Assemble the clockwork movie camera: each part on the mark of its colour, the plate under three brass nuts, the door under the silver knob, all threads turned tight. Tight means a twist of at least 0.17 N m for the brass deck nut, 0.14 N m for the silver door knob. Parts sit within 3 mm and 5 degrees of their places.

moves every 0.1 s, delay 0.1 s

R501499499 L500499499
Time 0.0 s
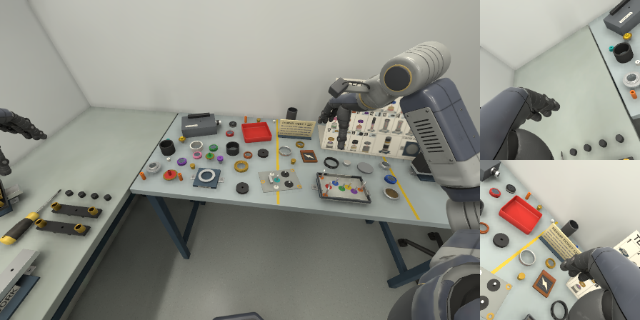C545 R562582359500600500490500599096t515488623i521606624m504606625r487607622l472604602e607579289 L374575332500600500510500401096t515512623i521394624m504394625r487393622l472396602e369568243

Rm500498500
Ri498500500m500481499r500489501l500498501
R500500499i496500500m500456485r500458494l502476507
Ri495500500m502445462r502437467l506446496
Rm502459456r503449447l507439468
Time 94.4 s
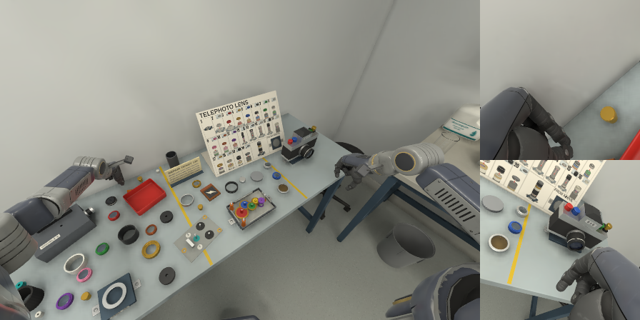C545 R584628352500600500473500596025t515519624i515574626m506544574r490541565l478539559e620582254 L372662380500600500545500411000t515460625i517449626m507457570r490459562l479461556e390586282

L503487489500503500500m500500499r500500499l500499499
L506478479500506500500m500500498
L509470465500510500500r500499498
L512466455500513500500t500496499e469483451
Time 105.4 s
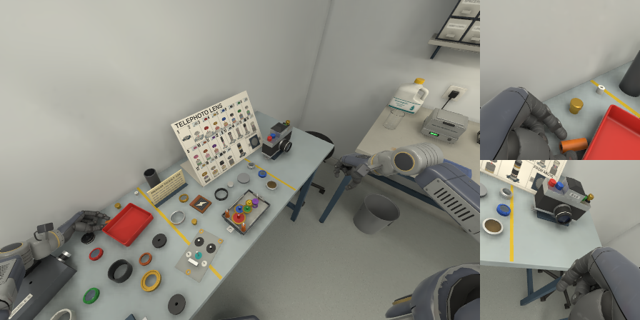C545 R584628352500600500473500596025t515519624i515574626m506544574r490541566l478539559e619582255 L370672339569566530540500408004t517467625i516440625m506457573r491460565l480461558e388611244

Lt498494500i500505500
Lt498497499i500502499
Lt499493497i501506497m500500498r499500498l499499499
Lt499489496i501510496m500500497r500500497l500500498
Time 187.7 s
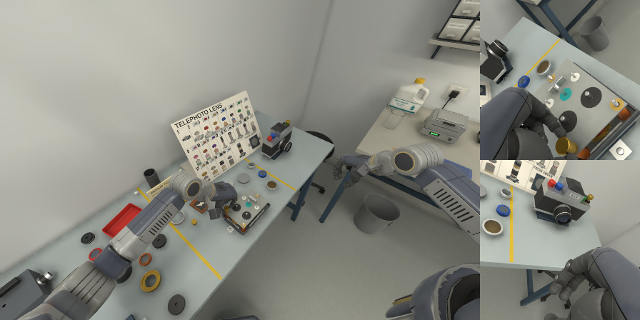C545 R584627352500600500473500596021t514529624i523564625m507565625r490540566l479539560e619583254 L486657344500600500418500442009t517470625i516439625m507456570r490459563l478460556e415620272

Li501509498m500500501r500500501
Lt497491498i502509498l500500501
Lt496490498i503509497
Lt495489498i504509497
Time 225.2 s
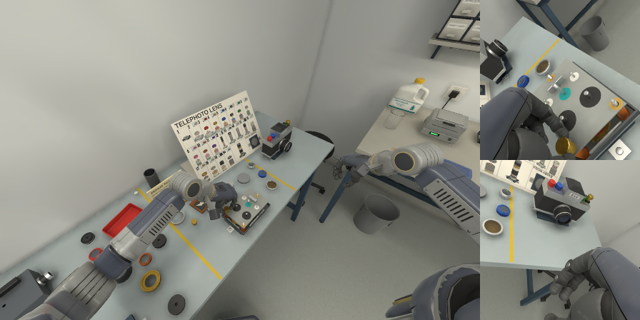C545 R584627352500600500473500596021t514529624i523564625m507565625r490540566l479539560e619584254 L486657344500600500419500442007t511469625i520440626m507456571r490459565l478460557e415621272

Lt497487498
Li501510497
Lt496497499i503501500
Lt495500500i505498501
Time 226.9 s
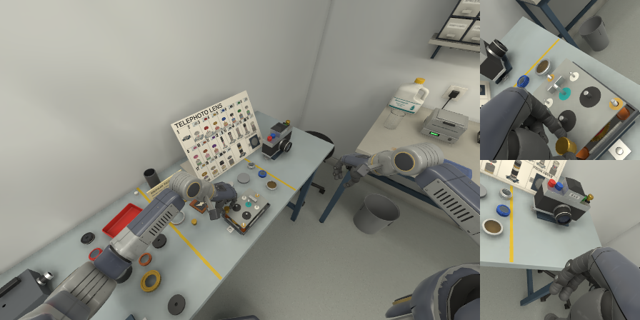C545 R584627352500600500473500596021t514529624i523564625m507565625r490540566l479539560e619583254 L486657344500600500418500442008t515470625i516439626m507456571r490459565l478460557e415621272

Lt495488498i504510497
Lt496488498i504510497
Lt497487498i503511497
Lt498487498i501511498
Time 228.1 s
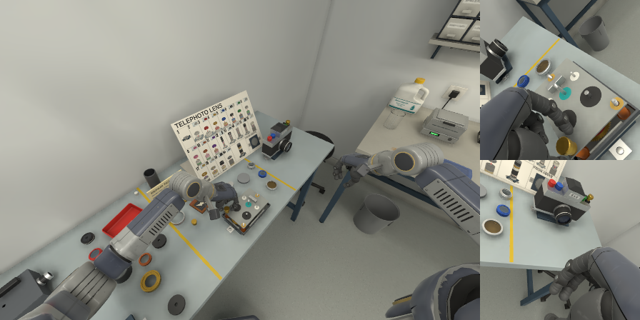C545 R584627352500600500473500596021t514529624i523564625m507565625r490540566l479539560e619583254 L486657344500600500419500442012t509472625i521435626m507456571r490459565l478460557e415621272

Lt506495499i497505499
Lt502490498i501510498
Lt500489498i501511498
Lt498491498
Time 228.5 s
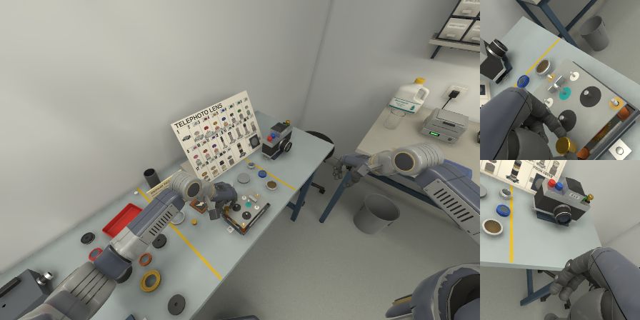C545 R584627352500600500473500596021t514529624i523564625m507565625r490540566l479539560e619583254 L486657344500600500418500442008t517470625i516438625m507456571r490459565l478460557e415621272

Lt497491498i501509498
Lt496491498i503509498
Lt496490498i504509497
Lt495489498i505510497
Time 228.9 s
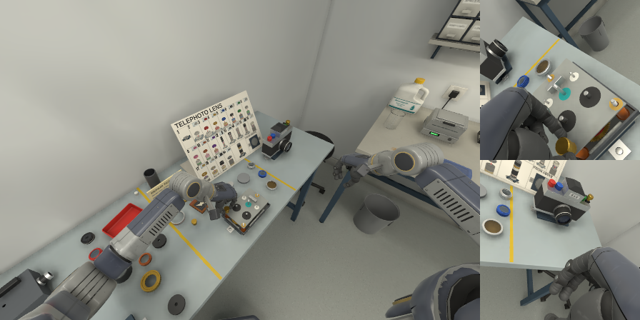C545 R584627352500600500473500596021t514529624i523564625m507565625r490540566l479539560e619584254 L486657344500600500418500442008t514470625i517439626m507456571r490459565l478460557e415621272

Lt496488498i505510497
Lt497487498i504511497
Lt498487498
Lt499487498i500510498
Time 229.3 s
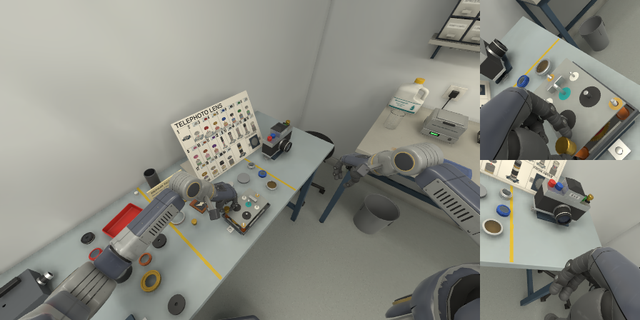C545 R584627352500600500473500596021t514529624i523564625m507565625r490540566l479539560e619584254 L486657344500600500419500442004t508468625i525443625m507456571r490459565l478460557e415621272

Lt495497499i503500500
Lt494500499i504497500
Lt496502500i503496500
Lt502505500i498494500
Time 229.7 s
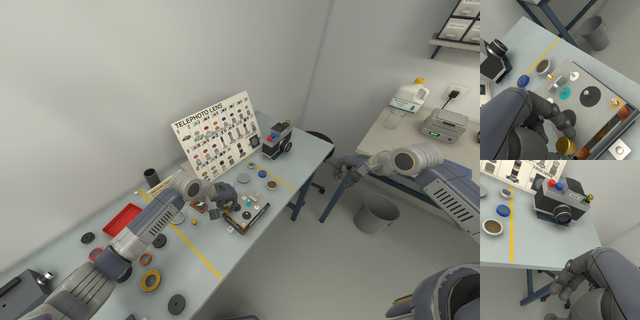C545 R584627352500600500473500596021t514529624i523564625m507565625r490540566l479539560e619583254 L486657344500600500419500442002t502466625i528443625m507456571r490459565l478460557e415621272

Lt510507500i491493500
Lt515507500i487494500
Lt513503500i489497500
Lt507498500i494503500
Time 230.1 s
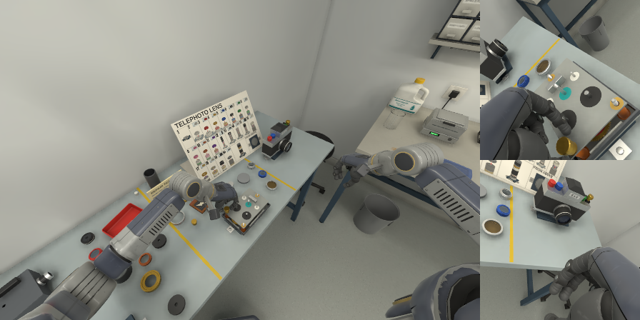C545 R584627352500600500473500596021t514529624i523564625m507565625r490540566l479539560e619583254 L486657344500600500419500442013t512473625i519435625m507456571r490459565l478460557e415621272

Lt503492499i499508499
Lt500489498i501511498
Lt498490498i501510498
hold
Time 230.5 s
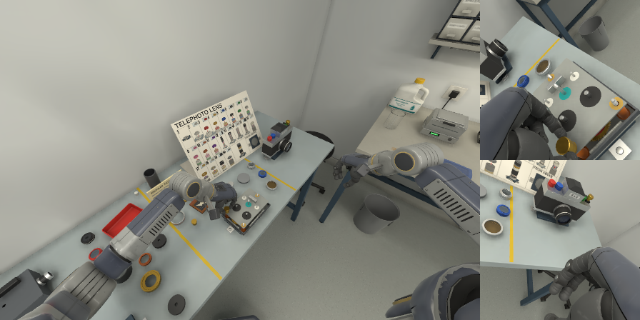C545 R584627352500600500473500596021t514529624i523564625m507565625r490540566l479539560e619583254 L486657344500600500418500442008t516470625i515439626m507456571r490459565l478460557e415621272

Lt497491498i503509498
Lt496490498i504509497
Lt495489498i505510497
Lt495488498i504510497
Lt496487498i503511498
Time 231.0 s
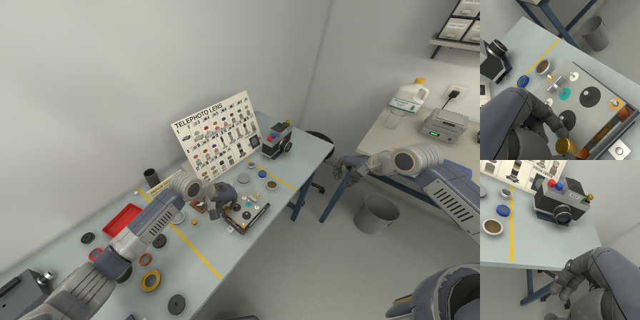C545 R584627352500600500473500596021t514529624i523564625m507565625r490540566l479539560e619584254 L486657344500600500418500442007t512470625i520440626m507456571r490459565l478460557e415621272

Lt497487498i502511497
L499500500t499487498
Lt495496499i503501499
Lt495499499i505498500
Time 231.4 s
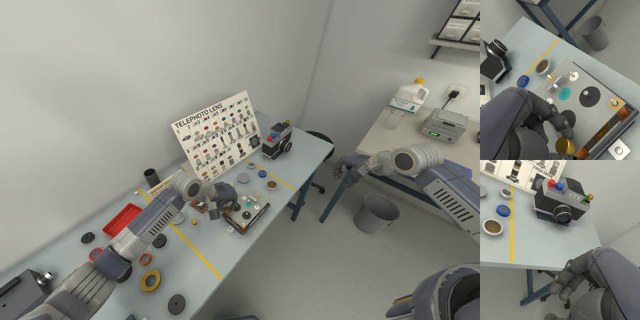C545 R584627352500600500473500596021t514529624i523564625m507565625r490540566l479539560e619584254 L486657344500600500419500442002t505467625i526444625m507456571r490459565l478460557e415621272

Lt495501499
Lt500504500i501496500
Lt507507500i494493500
Lt513507500i488493500
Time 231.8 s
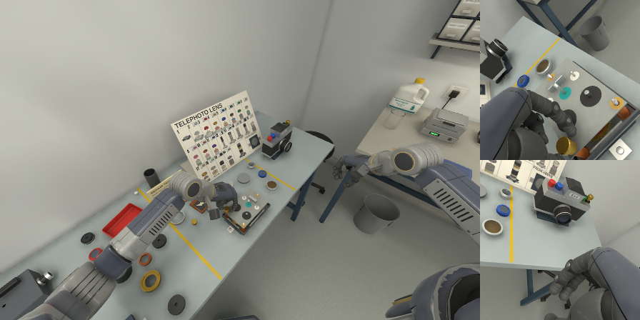C545 R584627352500600500473500596021t514529624i523564625m507565625r490540566l479539560e619583254 L486657344500600500419500442004t500467625i530441625m507456571r490459565l478460557e415621272

Lt514505500i487495500
Lt510500500i492500500
Lt504494499i497506499
Lt501489498i500511498
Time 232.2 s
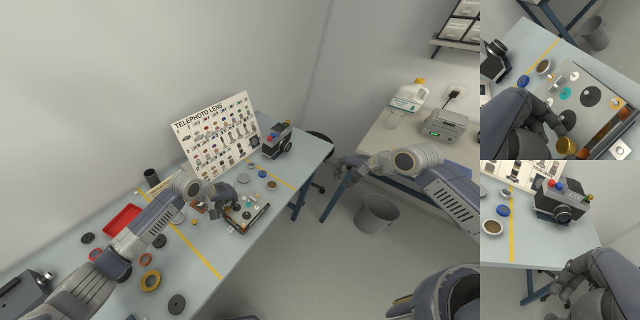C545 R584627352500600500473500596021t514529624i523564625m507565625r490540566l479539560e619583254 L486657344500600500418500442014t515474625i516434625m507456571r490459565l478460557e415621272

Lt498490498i501511498
hold
Lt497491498i502509498
Lt497490498i504509497
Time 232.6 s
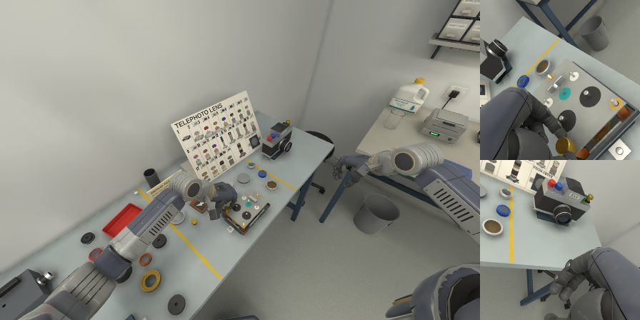C545 R584627352500600500473500596021t514529624i523564625m507565625r490540566l479539560e619584254 L486657344500600500418500442008t515470625i515439626m507456571r490459565l478460557e415621272

Lt496489498
Lt496489498i505510497
Lt496488498i504510497
Lt496487498i503511497
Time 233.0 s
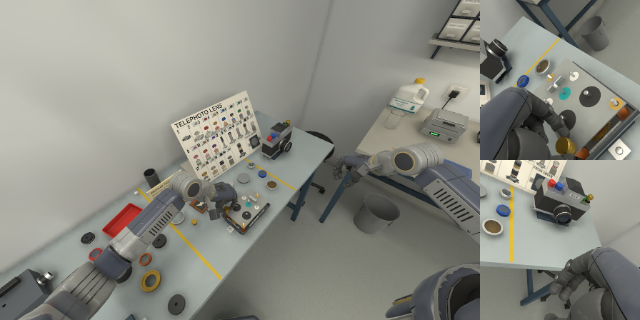C545 R584627352500600500473500596021t514529624i523564625m507565625r490540566l479539560e619584254 L486657344500600500419500442006t510469625i523441625m507456571r490459565l478460557e415621272

Li501511498
Lt495496499i503502500
Lt495498499i503500500
Lt495500500i505497500
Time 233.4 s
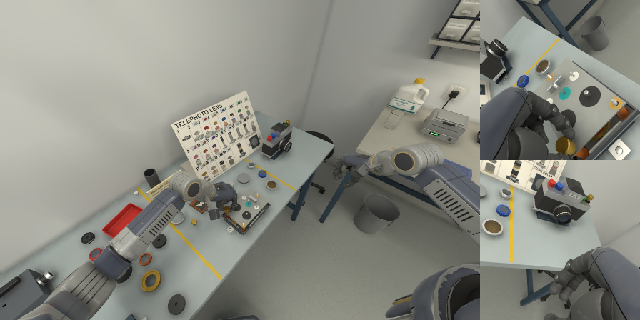C545 R584627352500600500473500596021t514529624i523564625m507565625r490540566l479539560e619584254 L486657344500600500419500442002t504467625i527444626m507456571r490459565l478460557e415621272

Lt498502500i502496500
Lt504506500i497494500
Lt511507500i490493500
Lt514506500i486494500
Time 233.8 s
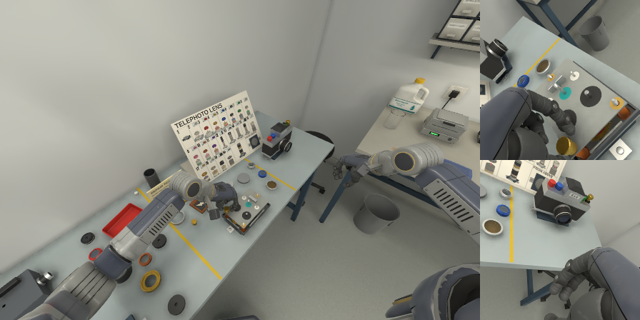C545 R584627352500600500473500596021t514529624i523564625m507565625r490540566l479539560e619583254 L486657344500600500419500442008t503469625i527438625m507456571r490459565l478460557e415621272

Lt512502500i490498500
Lt506497499i495504499
Lt503491499i500510499
Lt500489498i501512498
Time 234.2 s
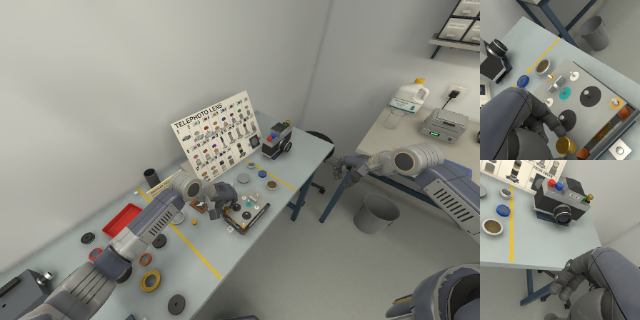C545 R584627352500600500473500596021t514529624i523564625m507565625r490540566l479539560e619583254 L486657344500600500418500442009t516471624i516438625m507456571r490459565l478460557e415621272

Lt498491498
Lt497491498
Lt497491498i503509497
Lt496490498i504509497
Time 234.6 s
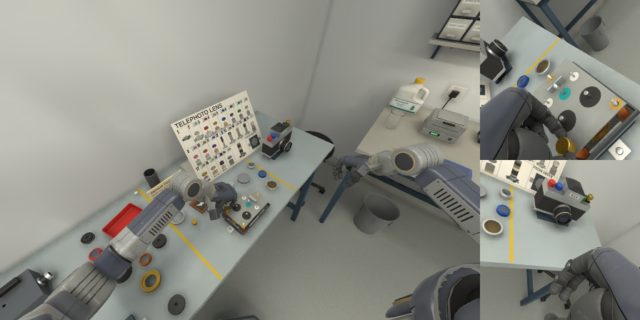C545 R584627352500600500473500596021t514529624i523564625m507565625r490540566l479539560e619584254 L486657344500600500418500442008t515470625i516439626m507456571r490459565l478460557e415621272

Lt496489498i505510497
Lt495488498i504510497
Lt496487498i503511497
Lt497487498i502511497
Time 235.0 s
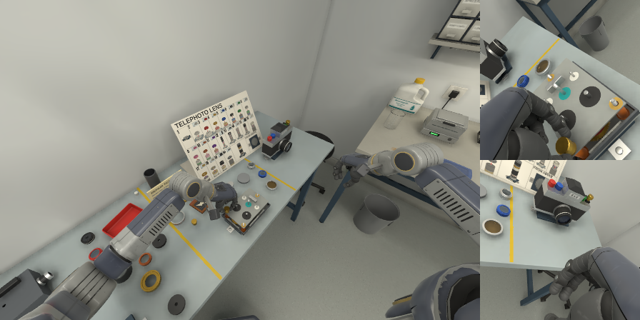C545 R584627352500600500473500596021t514529624i523564625m507565625r490540566l479539560e619584254 L486657344500600500419500442005t508468625i523441625m507456571r490459565l478460557e415621272

Lt499487498
Lt496497499i503501500
Lt495500499i505498500
Lt496502500i504497500
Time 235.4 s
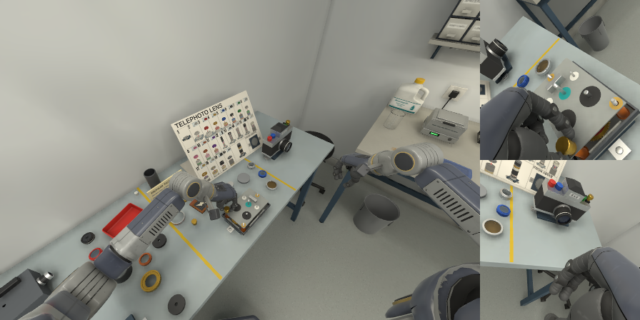C545 R584627352500600500473500596021t514529624i523564625m507565625r490540566l479539560e619583254 L486657344500600500419500442002t502466625i528443625m507456571r490459565l478460557e415621272

Lt501505500i499495500
Lt508507500i492493500
Lt514507500i487493500
Lt513505500i488496500
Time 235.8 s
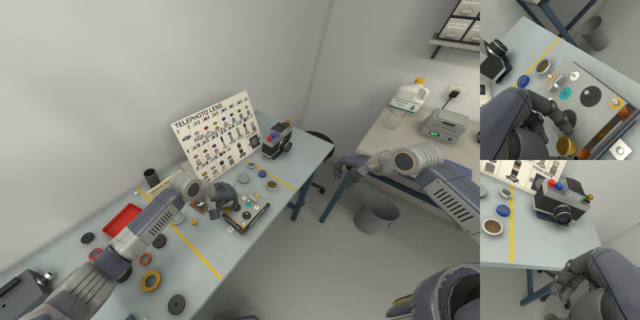C545 R584627352500600500473500596021t514529624i523564625m507565625r490540566l479539560e619583254 L486657344500600500419500442012t508472625i522435625m507456571r490459565l478460557e415621272

Lt508499500i493502500
Lt504493499i499508499
Lt501488498i501512498
Lt499490498i502510498
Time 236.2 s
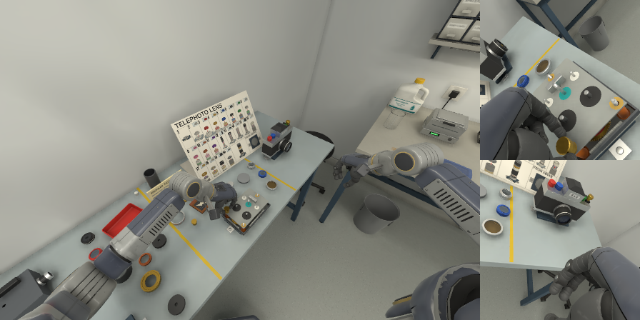C545 R584627352500600500473500596021t514529624i523564625m507565625r490540566l479539560e619583254 L486657344500600500418500442009t516471625i516438625m507456571r490459565l478460557e415621272

Lt498491498i501509498
Lt497491498i502509498
Lt497490498i503509497
Lt496489498i504510497
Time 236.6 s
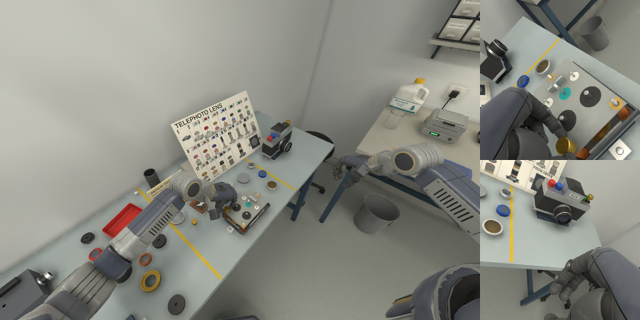C545 R584627352500600500473500596021t514529624i523564625m507565625r490540566l479539560e619584254 L486657344500600500419500442008t514470625i517439626m507456571r490459565l478460557e415621272

Lt496488498i505510497
Lt496487498i504511497
Li503511497
Lt499487498i501511497
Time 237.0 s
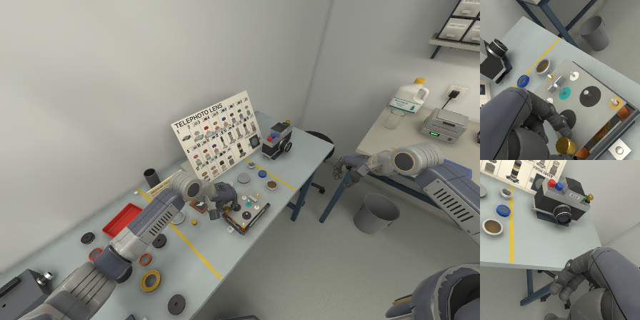C545 R584627352500600500473500596021t514529624i523564625m507565625r490540566l479539560e619583254 L486657344500600500419500442004t506467625i524442625m507456571r490459565l478460557e415621272

Lt497497500i503502500
Lt496499500i504499500
Lt496501500i504498500
Lt499503500i501496500
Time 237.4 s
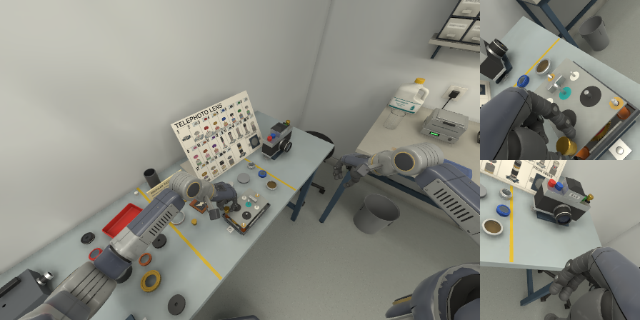C545 R584627352500600500473500596021t514529624i523564625m507565625r490540566l479539560e619583254 L486657344500600500419500442002t501466625i529442625m507456571r490459565l478460557e415621272

Lt505506500i495493500
Lt512508500i489493500
Lt515506500i487495500
Lt511502499i491499500
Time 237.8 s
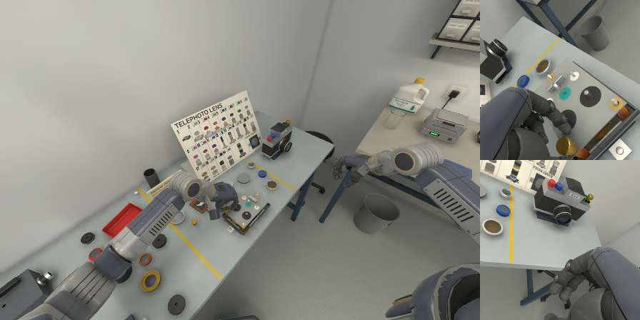C545 R584627352500600500473500596021t514529624i523564625m507565625r490540566l479539560e619583254 L486657344500600500418500442013t511473625i519435625m507456571r490459565l478460557e415621272

Lt505495499i496505499
Lt501490498i500510498
Lt500489498i501511498
Lt498491498
